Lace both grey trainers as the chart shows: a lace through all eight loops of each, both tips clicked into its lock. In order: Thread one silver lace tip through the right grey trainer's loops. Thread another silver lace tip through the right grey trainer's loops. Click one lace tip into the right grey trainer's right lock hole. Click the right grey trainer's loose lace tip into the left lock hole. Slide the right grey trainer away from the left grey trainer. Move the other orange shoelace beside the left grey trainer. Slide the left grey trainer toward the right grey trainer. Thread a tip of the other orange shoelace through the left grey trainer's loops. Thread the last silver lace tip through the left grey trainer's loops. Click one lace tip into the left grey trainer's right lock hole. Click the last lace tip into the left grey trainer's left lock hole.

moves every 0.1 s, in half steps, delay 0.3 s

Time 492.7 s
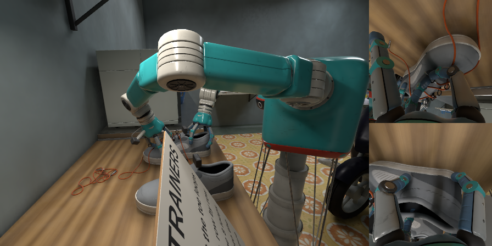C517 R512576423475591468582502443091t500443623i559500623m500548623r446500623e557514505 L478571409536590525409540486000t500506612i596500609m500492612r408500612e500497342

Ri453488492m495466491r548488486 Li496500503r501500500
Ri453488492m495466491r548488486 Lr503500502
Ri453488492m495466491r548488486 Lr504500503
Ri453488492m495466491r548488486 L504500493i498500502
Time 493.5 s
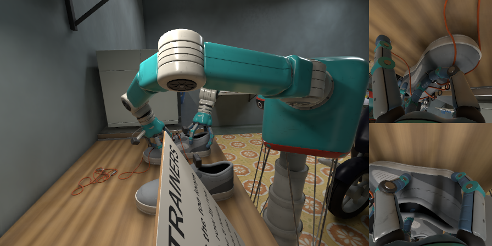C517 R512576424475591468582502443091t500443623i559500623m500548623r446500623e557514505 L478571409536590525409540486000t500506612i590500614m500493612r411500614e500497342

Ri453488492m495466491r547488486 L508470463487502512500t500494495i501500499m500508494r503500502
Ri453488492m495466491r548488486 L507458448476508517500t500494495i501500499m500508494
Ri453488492m495466491r548488486 L503450439465516519500m500508494r502500502e518448494
Rt500536494i453488492m495466491r547488486 L495446436460522522500t500494495m500509493r502500501
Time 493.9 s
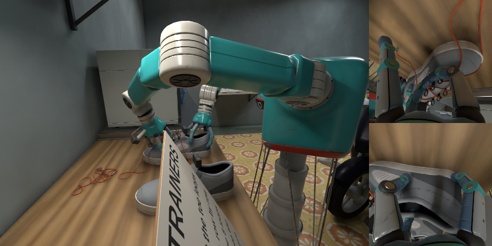C517 R512576424475591468582502443091t500443623i559500623m500548623r446500623e557514504 L479569403533592521408536485000t500504611i588500615m500495610r413500616e501494338

Rt500537494i453488492m495466491r547488486 L488442432458526524500t500493495m500510493r501500500
Ri453488492m495466491r548488486 L480438422466528525500m500511492r498500499
Ri453488492m495466491r547488486 L473432416476530528500t500492494m500511491r499500499
Ri453488492m495466491r548488486 L467432415482530527500t500495496i499500500m500508494r505500503
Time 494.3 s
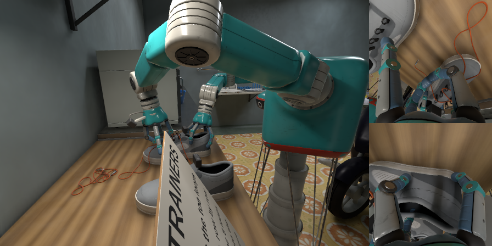C517 R512576424475591468582502443091t500443623i559500623m500548623r446500623e557514504 L478557387516598490402515492000t500504610i586500616m500495610r416500618e506482334

Ri453488492m495466491r547488486 L465434417486530526500t500500499i498500501m500501499r505500503
Ri453488492m495466491r547488486 L465434417488530526500i502500499
Ri453488492m495466491r547488486 L464436419489526524500i505500496m500501499r500500499
Ri453488492m495466491r547488486 L462434420492522519500t500499499i507500495r498500498
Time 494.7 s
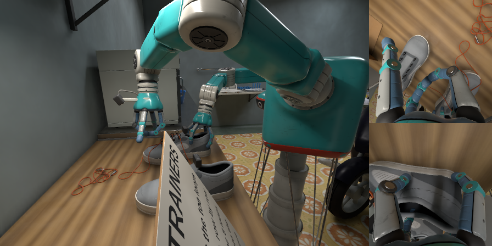C517 R512576424475591468582502443091t500443623i559500623m500548623r446500623e557514505 L472545371495597476401497510000t500504610i584500618m500495610r417500618e512478327

Ri453488492m495466491r547488486 L458434421495518513500i506500496r497500498
Ri453488492m495466491r547488486 L454430420496514509500r496500498
Ri453488492m495466491r547488486 L454430420496512507500
Ri453488492m495466491r547488486 L453430422497510505500i503500498
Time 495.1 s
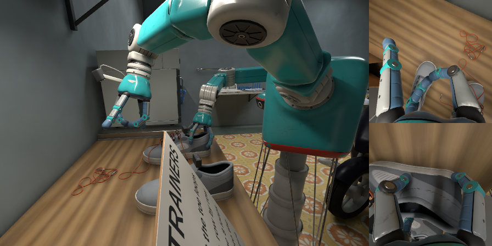C517 R512576424475591468582502443091t500443623i559500623m500548623r446500623e557514505 L463531354475593473406483529000t500505610i585500617m500495610r417500618e522479315

Ri453488492m494466491r547488486 L453432422497510505500
Ri453488492m494466491r547488486 L453432424497510505500e506490501
Ri453488492m494466491r547488486 L455434425497512505500
Ri453488492m494466491r547488486 L466448448496520501500
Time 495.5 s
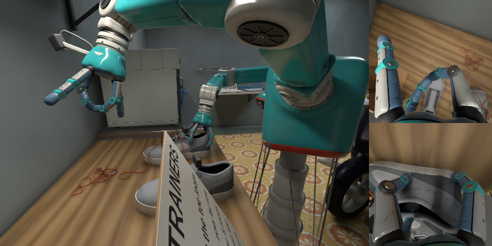C517 R512576424475591468582502443091t500443623i559500623m500548623r446500623e557514505 L453517337468591474409479537000t500505611i590500614m500495610r414500616e527480309

Ri453488492m494466491r547488486 L482472480495532497500
Ri453488492m494466491r547488486 L506506530494552489500
Ri453488492m494466491r547488486 L529540576494570480500
Ri454488492m494466491r547488486 L543562603493580474500
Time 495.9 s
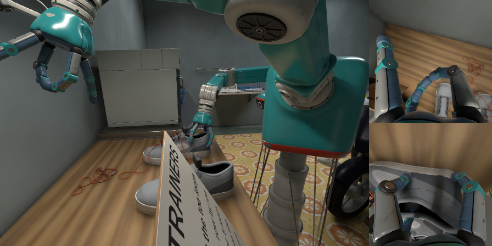C517 R512576424475591468582502443091t500443623i559500623m500548623r446500623e557514505 L444505324463590477417479552000t500505611i590500614m500495610r414500616e527478310

Ri454488492m494466491r547488486 L548566611494582472500
Ri454488492m494466491r547488486 L547566612496582472500t500498499e484496515
Ri454488492m494466491r547488486 L547566612496584472500e476492526
Ri454488492m494466491r547488486 L546564610495582474500e468494534
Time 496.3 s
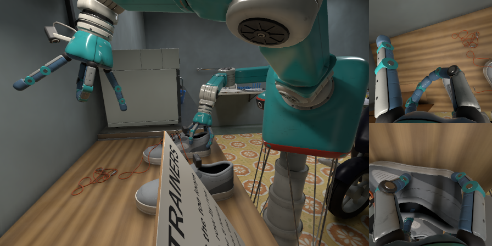C517 R512576424475591468582502443091t500443623i559500623m500548623r446500623e557514505 L450515340468594490449492586000t500505611i590500614m500495610r414500616e528479309

Ri454488492m494466491r547488486 L544566610493582474500e457496546
Ri454488492m494466491r548488486 L538568606493582474500e451498557
Ri454488492m494466491r547488486 L530568600495580476500
Ri454488492m494466491r548488486 L505574581495578485500
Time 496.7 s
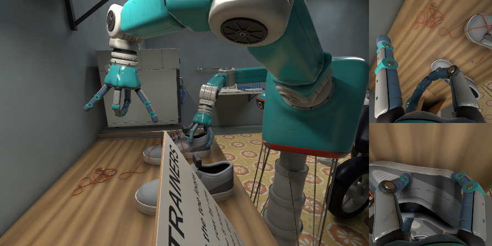C517 R512576424475591468582502443091t500443623i559500623m500548623r446500623e557514505 L462531368487599500515502599000t500505611i590500614m500494610r414500616e520478317

Ri454488493m494466491r548488487 L477582560498576491500
Ri454488493m494466491r548488487 L455586546499574496500
Ri454488492m494466491r548488486 L447586538500568498500
Rt500536494i454488492m494466491r548488486 L450586534502556500500
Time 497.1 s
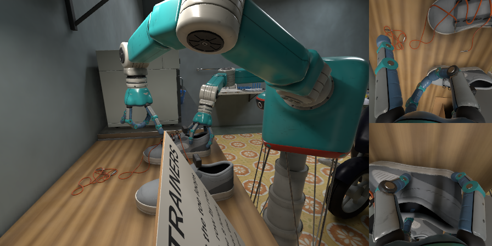C517 R512576424475591468582502443091t500443623i559500623m500548623r446500623e557514505 L464546384499600500562501578000t500505611i590500614m500494610r414500616e511479328

Rt500537494i454488492m494466491r548488486 L454582535502540502500e467548558
Ri454488492m494466491r548488486 L465564529500524502500
Rt500536495i454488493m494466491r548488487 L479540522
Ri454488492m494466491r548488486 L492518510
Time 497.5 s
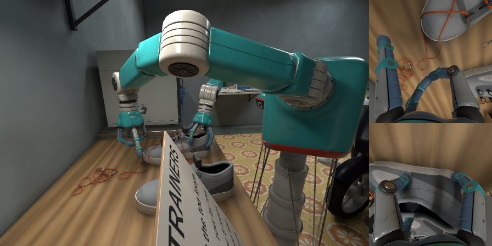C517 R512576424475591468582502443091t500443623i559500623m500548623r446500623e557514505 L453565393500600500590500543000t500505611i590500614m500494610r414500616e502490341

Rt500537494i454488493m494466491r548488487
Ri454488493m494466491r548488486
Ri454488493m494466491r548488486
Ri454488492m494466491r548488486 L502498500
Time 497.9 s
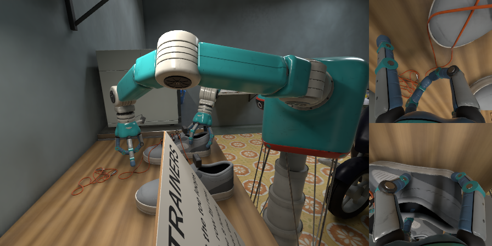C517 R512576424475591468582502443091t500443623i559500623m500548623r446500623e557514505 L449573397500600500593500536000t500505611i590500614m500494610r414500616e498496349

Rt500536494i454488492m494466491r548488486 L498504502
Ri454488493m494466491r548488486 L494514507
Rt500537494i454488493m494466491r548488487 L489528512
Ri454488493m494466491r548488486 L487540514
Ri454488493m494466491r548488487 L490544510
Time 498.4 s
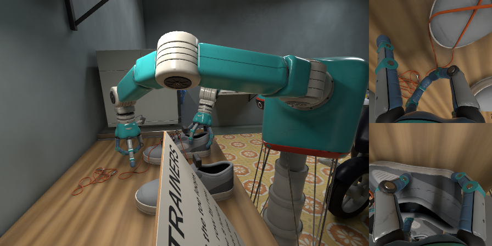C517 R512576424475591468582502443091t500443623i559500623m500548623r446500623e557514505 L448575397500600500593500537000t500505611i590500614m500494610r414500616e497497350

Ri454488493m494466491r548488486 L494542507
Rt500536495i454488493m494466491r548488487 L498530502
Ri454488493m494466491r548488486 L500516500
Rt500537494i454488493m494466491r548488486 L502506500t500500499i502500499m500500499r498500499
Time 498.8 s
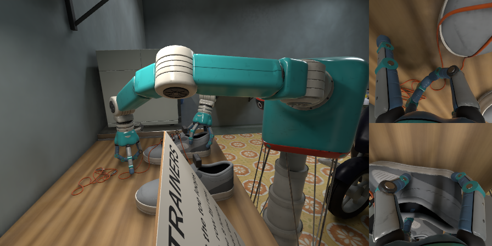C517 R512576424475591468582502443091t500443623i559500623m500548623r446500623e557514505 L446583400500600500593500537000t500505611i590500614m500494610r414500616e496502354

Ri454488493m494466491r548488486 Lt500505500i503500497m500495500r494500495
Ri454488493m494466491r548488486 Lt500509501i504500496m500492501r491500493
Ri454488493m494466491r548488486 Lt500508501i505500495m500492501r492500493
Rt500536494i454488493m494466491r548488486
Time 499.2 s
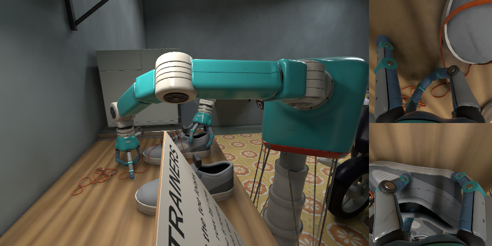C517 R512576424475591468582502443091t500443623i559500623m500548623r446500623e557514505 L446587400500600500593500537000t500506610i591500613m500493610r412500615e496505355

Ri454488493m494466491r548488487 L500498498i503500498m500498501
Rt500537494i454488493m494466491r548488486 L504502489i501500500
Ri454488493m494466491r548488487 L509510479i501500500r499500500
Ri454488493m494466491r548488486 L510510482r500500501
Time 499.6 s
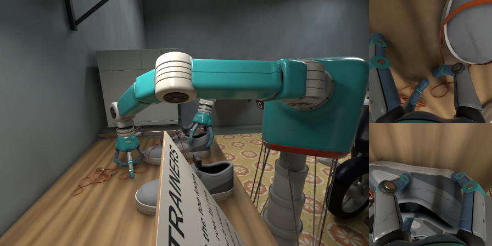C517 R512576424475591468582502443091t500443623i559500623m500548623r446500623e557514505 L446587400500600500593500537015t500514611i596500608m500486611r404500609e496505355

Rt500536495i454488493m494466491r548488487 L504508491r500500501
Ri454488493m494466491r548488487
Rt500537494i454488493m494466491r548488487
Ri454488493m494466491r548488486 Lr499500499
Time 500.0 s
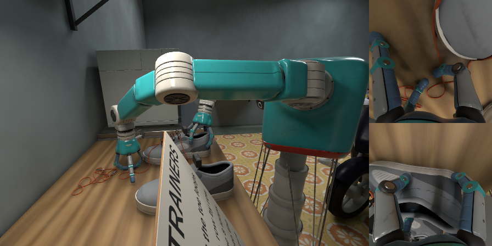C517 R512576424475591468582502443091t500443623i559500623m500548623r446500623e557514505 L447589397500600500593500537015t500514611i596500609m500486612r403500608e496505353

Ri454488493m494466491r548488486 Lm500499500
Ri454488493m494466491r548488486 Lt500499500i501500499m500501500
Ri454488493m494466491r548488486 L502494500500490500500
Ri454488493m494466491r548488486 L502486500500474500500
Rt500536495i454488493m494466491r548488487 L502468500500446500500
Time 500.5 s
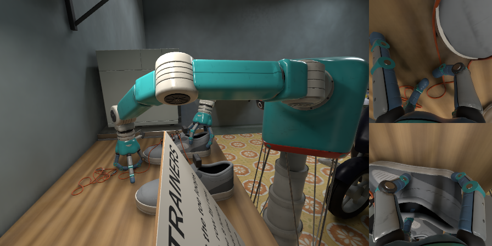C517 R512576424475591468582502443091t500443623i559500623m500548623r446500623e557514505 L447589397500600500593500537014t500514611i595500609m500486611r405500610e496506352

Ri454488493m494466491r548488487 L502450500500418500500e504464499
Ri454488493m494466491r548488486 L502442498500404500500e504460499
Rt500537494i454488493m494466491r548488486 L506442499503400497500e508460493
Ri454488493m494466491r548488487 L518452500504402489500
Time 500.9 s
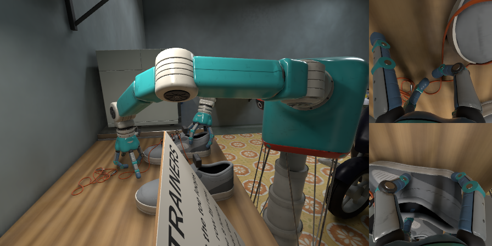C517 R512576424475591468582502443091t500443623i559500623m500548623r446500623e557514505 L447584397500600500579500562013t500513611i595500610m500487611r405500610e496504352

Ri454488493m494466491r548488486 L529460500508406481500
Ri454488493m494466491r548488486 L537468500511410476500
Ri454488493m494466491r548488486 L543472499514412472500
Rt500536495i454488493m494466491r548488487 L545474499514414472500
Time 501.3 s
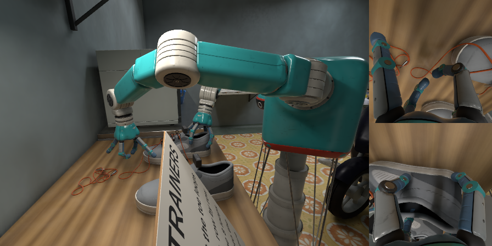C517 R512576424475591468582502443091t500443623i559500623m500548623r446500623e557514505 L451573397507600505509494599012t500513611i595500610m500487611r405500610e498495349

Ri454488493m494466491r548488487 L545474499514416472500e521482449
Ri454488493m494466491r548488486 L547474500517416471500e526480444
Rt500537494i454488493m494466491r548488486 L547474498517416471500e531480439
Ri454488493m494466491r548488486 L546476498516416473500
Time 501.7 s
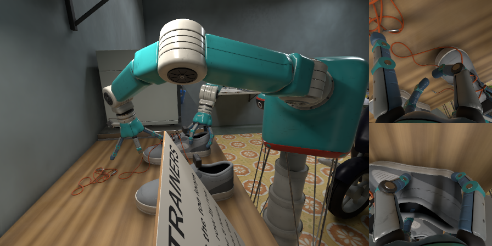C517 R512576424475591468582502443091t500443623i559500623m500548623r446500623e557514505 L460568397518595524447489584012t500513611i595500610m500487611r405500610e501492340

Ri454488493m494466491r548488486 L547476500514416472500
Rt500536495i454488493m494466491r548488487 L547476500515418470500
Ri454488493m494466491r548488487 L545478501516422473500
Rt500537494i454488493m494466491r548488486 L537492508513436478500
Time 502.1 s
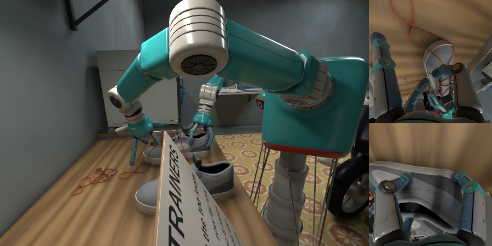C517 R512576424475591468582502443091t500443623i559500623m500548623r446500623e557514505 L470562398516587546407498536012t500513611i595500610m500487611r405500610e509488326

Ri454488493m494466491r548488486 L527508516507458485500
Ri454488493m494466491r548488486 L515524524504478493500
Rt500536494i454488493m494466491r548488486 L507532526
Ri454488493m494466491r548488486 L504528521
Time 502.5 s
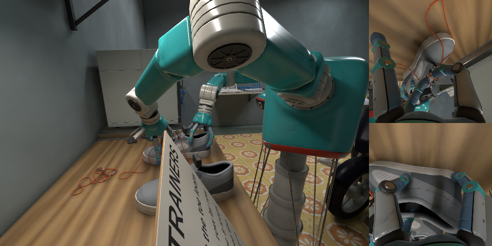C517 R512576424475591468582502443091t500443623i559500623m500548623r446500623e557514505 L477560399506581558401512493012t500513611i595500610m500487611r405500610e515486318

Ri454488493m494466491r548488486 L501518515
Ri454488493m494466491r548488486 L501508506500500500500
Rt500537494i454488493m494466491r548488486
Ri454488493m494466491r548488486
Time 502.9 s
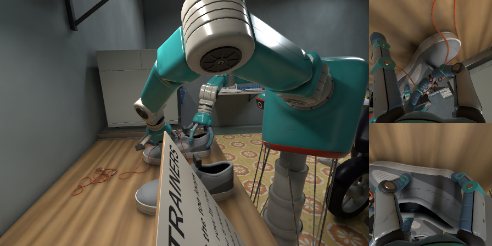C517 R512576424475591468582502443091t500443623i559500623m500548623r446500623e557514505 L478567404504581559402514488012t500513611i595500610m500487611r405500610e513487321

Rt500536494i454488493m494466491r548488486
Ri454488493m494466491r548488486
Rt500537494i454488493m494466491r548488486 L501500504e496494509
Ri454488493m494466491r548488486 L500504508
Rt500536494i454488493m494466491r548488486 L499508514
Ri454488493m494466491r548488486 L500514518
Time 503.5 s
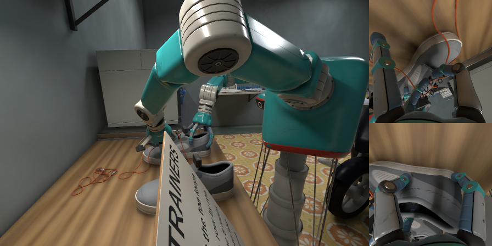C517 R512576424475591468582502443091t500443623i559500623m500548623r446500623e557514505 L478567404504581559402514487012t500513611i595500610m500487611r405500610e512488322

Ri454488493m494466491r548488486 L502516519
Rt500537494i454488493m494466491r548488486 L503514515
Ri454488493m494466491r548488486 L502510509
Rt500536494i454488493m494466491r548488486 L501506506
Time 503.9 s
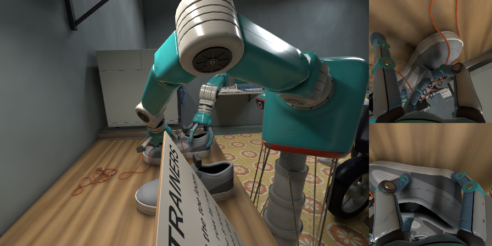C517 R512576424475591468582502443091t500443623i559500623m500548623r446500623e557514505 L478570408504581559402514487012t500513611i595500610m500487611r405500610e509488326

Ri454488493m494466491r548488486 Lm500499500
Rt500536495i454488493m494466491r548488487
Ri454488493m494466491r548488486
Ri454488493m494466491r548488486 Lm500498502
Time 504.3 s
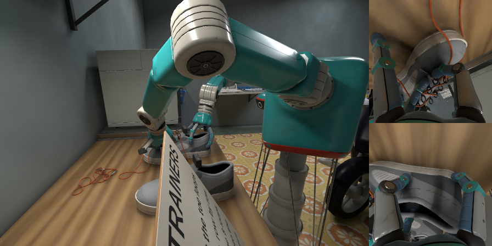C517 R512576424475591468582502443091t500443623i559500623m500548623r446500623e557514505 L478572410504581559402514487012t500513611i595500610m500488610r405500610e508489328

Ri455488493m494466491r548488486
Ri455488493m494466491r548488486
Ri455488493m494466491r548488486 Lt500498500m500500502r499500499
Ri455488493m494466491r548488486 Lt500495500m500503501
Ri455488493m494466491r548488486
Ri455488493m494466491r548488486 Lt500495500m500504501
Ri455488493m494466491r548488486 Lt500495500m500504501
Ri455488493m494466491r548488486 Lt500500501m500504501
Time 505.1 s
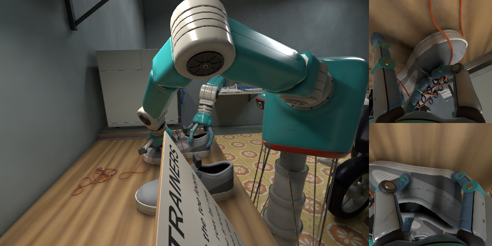C517 R512576424475591468582502443091t500443623i559500623m500548623r446500623e557514504 L478572410504581559402514488007t500510611i595500610m500489610r405500610e508489328

Ri455488493m494466491r548488486 Lt500495495i501500499m500506495r499500499
Ri455488493m494466491r548488486 Lt500489489i498500501m500515486r501500501
Ri455488493m494466491r548488486 Lt500483483i496500504m500521477r504500503
Ri455488493m494466491r548488486 Lt500484485i494500504m500522477r506500505
